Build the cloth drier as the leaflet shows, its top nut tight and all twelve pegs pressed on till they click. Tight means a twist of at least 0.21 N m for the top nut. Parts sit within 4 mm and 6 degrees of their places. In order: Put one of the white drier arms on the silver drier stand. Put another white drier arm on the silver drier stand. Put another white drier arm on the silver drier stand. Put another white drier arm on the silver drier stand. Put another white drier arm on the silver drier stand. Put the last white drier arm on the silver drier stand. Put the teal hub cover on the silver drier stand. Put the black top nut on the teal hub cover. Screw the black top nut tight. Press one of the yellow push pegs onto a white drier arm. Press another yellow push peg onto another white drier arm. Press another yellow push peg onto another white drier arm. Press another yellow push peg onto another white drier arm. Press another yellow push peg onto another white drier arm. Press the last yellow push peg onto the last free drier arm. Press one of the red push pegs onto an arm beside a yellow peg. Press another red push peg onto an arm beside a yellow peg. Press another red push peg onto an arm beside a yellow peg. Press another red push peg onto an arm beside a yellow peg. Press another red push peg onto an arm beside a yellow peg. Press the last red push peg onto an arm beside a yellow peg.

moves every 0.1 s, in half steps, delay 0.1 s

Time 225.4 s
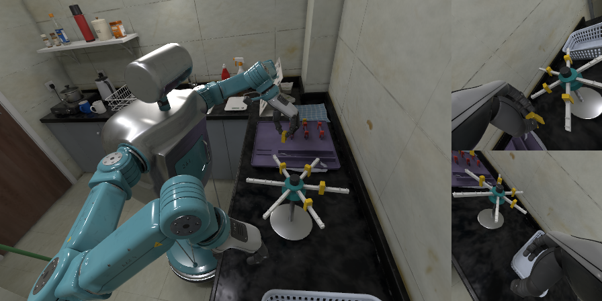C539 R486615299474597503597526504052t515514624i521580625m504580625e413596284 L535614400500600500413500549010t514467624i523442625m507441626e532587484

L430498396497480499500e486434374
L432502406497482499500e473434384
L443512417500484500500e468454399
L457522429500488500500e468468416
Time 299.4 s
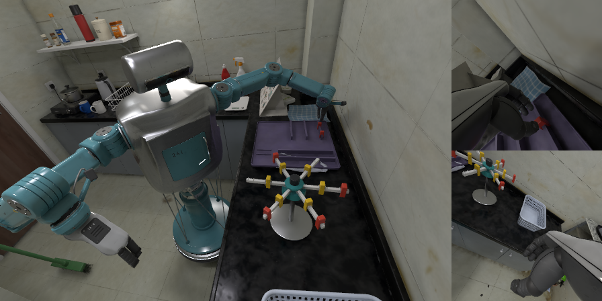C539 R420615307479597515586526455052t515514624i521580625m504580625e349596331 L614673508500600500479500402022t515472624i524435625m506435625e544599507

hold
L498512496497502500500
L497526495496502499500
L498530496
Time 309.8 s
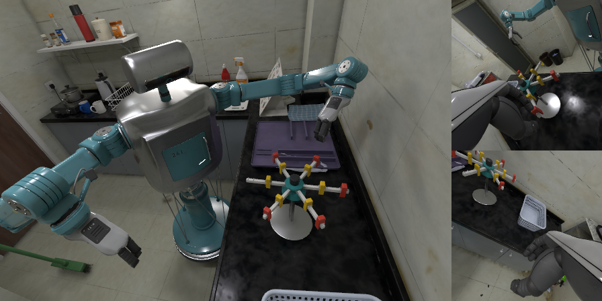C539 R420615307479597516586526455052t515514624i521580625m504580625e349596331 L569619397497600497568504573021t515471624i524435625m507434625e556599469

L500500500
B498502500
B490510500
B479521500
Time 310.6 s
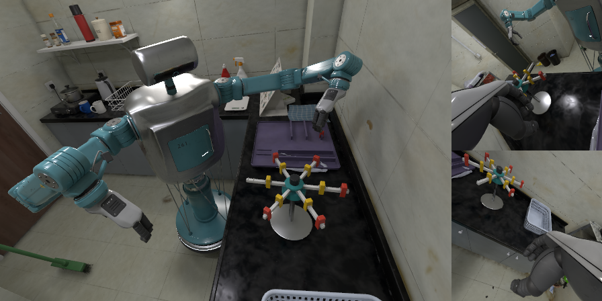C539 R424615327479597516586526455052t515514624i521580625m504580625e355596354 L573619417498600498568503573021t515471624i524435625m507434625e561599493

B465535500
B472528500
B481519500
B492509500
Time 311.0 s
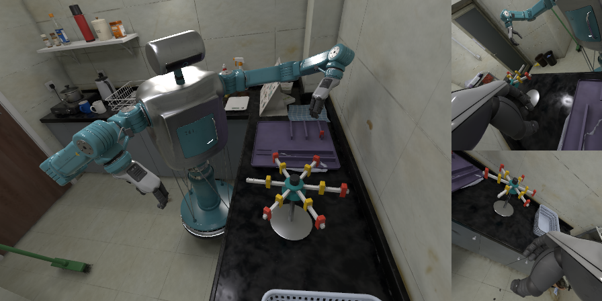C539 R428615347479597515586526455052t515514624i521580625m504580625e358596369 L577618437497600497568504573021t515471624i524435625m507434625e565599508

hold
hold
hold
hold
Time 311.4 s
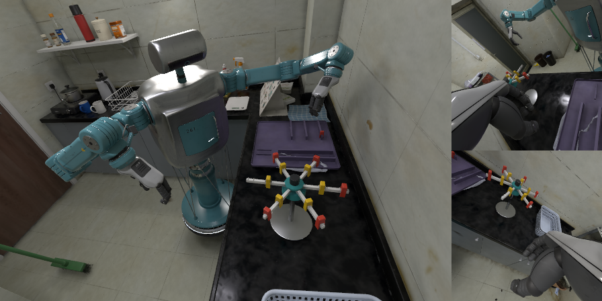C539 R429616349479597516586526455052t515514624i521580625m504580625e359596372 L578619439497600498568504573021t515471624i524435625m507434625e566599511

hold
hold
L514500521500498500500
L531500545500496500500
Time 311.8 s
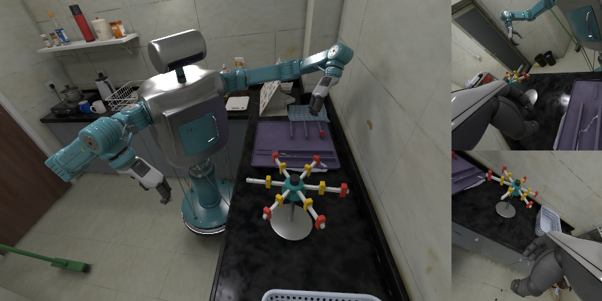C539 R429615349479597515586526455052t515514624i521580625m504580625e359596372 L578619439498600498568504573021t515471624i524435625m507434625e565599511

L543502565500490500500
L552506576501484498500
L559518587501480498500
L564536594501478498500
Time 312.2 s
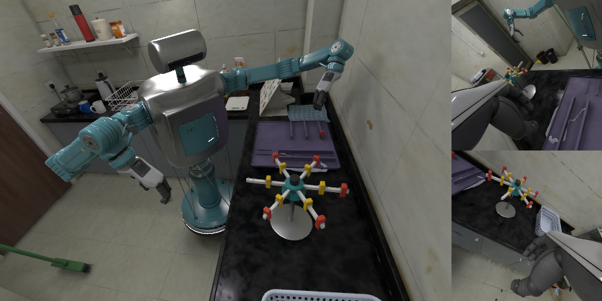C539 R429615349479597515586526455052t515514624i521580625m504580625e359596372 L587619452498600497562503578021t515471624i524435625m507434625e565599520

L562556589503478500500
L557570583503476500500
L550584572501474498500
L543594565501476498500
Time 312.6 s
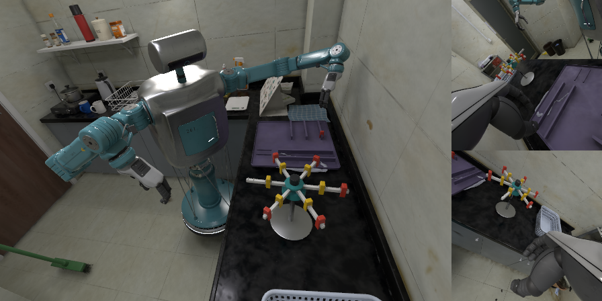C539 R429615349479597515586526455052t515514624i521580625m504580625e359596372 L600630471498600498548502588021t515471624i524435625m507434625e561600532

L534600550501478498500
L527602539501478498500
L521596529501480498500
L512586520501484498500
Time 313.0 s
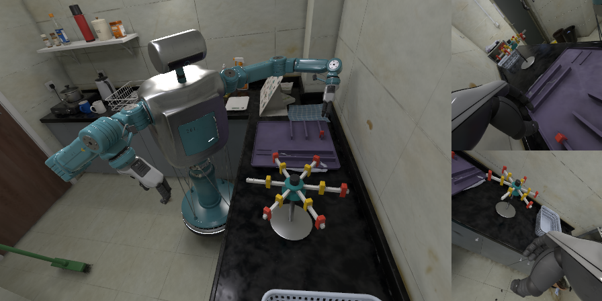C539 R429615349479597516586526455052t515514624i521580625m504580625e359596372 L608652483499600499532501595021t515471624i524435625m507434625e558601540

L507572511501488498500
L503558505501490498500
L502546501
L502534501
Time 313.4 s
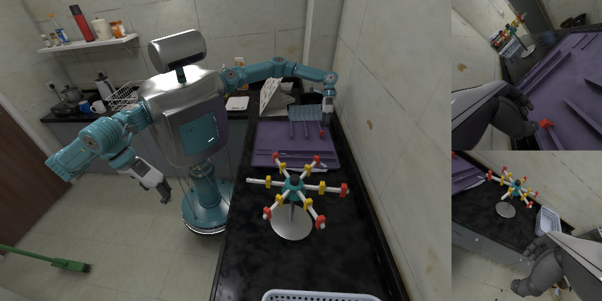C539 R429615349479597515586526455052t515514624i521580625m504580625e359596372 L610668486500600500522500597021t515471624i524435625m507434625e558603540

L500518500500500500500
hold
hold
hold
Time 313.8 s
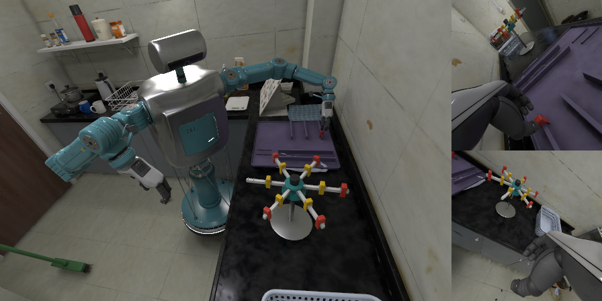C539 R429615349479597515586526455052t515514624i521580625m504580625e359596372 L610673486500600500522500598021t515471624i524435625m507434625e558605540

L500514500497500500500
L499526502
L499532502498500499500
L499528502498500499500
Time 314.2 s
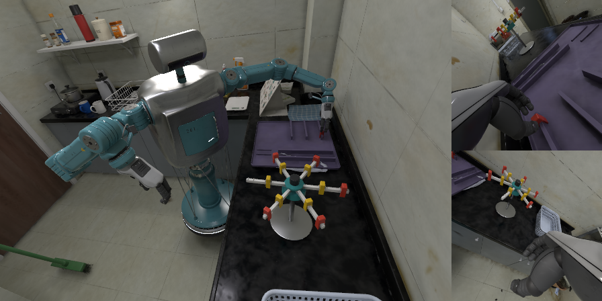C539 R429615349479597515586526455052t515514624i521580625m504580625e359596372 L610676486500600499522501598021t515471624i524435625m507434625e558606539

L500520500
L500512500
L500506500
hold
